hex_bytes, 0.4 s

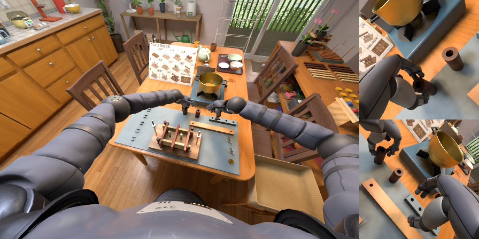R 208 556 443, 0 100 0, -9 0 100, 48, tips 15 15 124, 24 78 125, 6 78 125, -10 41 66, -22 40 59. L 41 634 563, 0 100 0, -50 0 -87, 34, tips 15 -22 125, 24 -71 125, 6 -71 125, -10 -40 66, -22 -39 59. Base. Camera 701, 0 81 59, 100 0 0

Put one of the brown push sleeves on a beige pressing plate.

800800800800800800808800800800800800800800800800800800800800800800800800800800800800CA28027B380180084C80080084C800800800800800800800800800800
